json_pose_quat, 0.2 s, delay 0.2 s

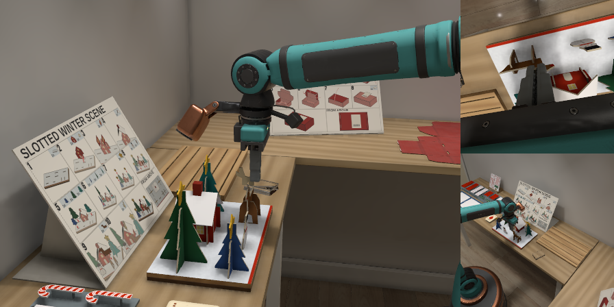R 497 -9 141, 0 0 -100, -25 97 0, 3. Base. Camera 104 933 548, 41 -85 -33, -90 -43 0
{"arm": {"position": [0.497, -0.009, 0.141], "rotation": [0.002, 0.127, -0.992, 0.000], "gripper": 0.003}, "base": [0.000, 0.000, 0.000]}

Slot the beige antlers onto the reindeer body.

{"arm": {"position": [0.496, -0.009, 0.132], "rotation": [0.002, 0.126, -0.992, 0.000], "gripper": 0.000}}
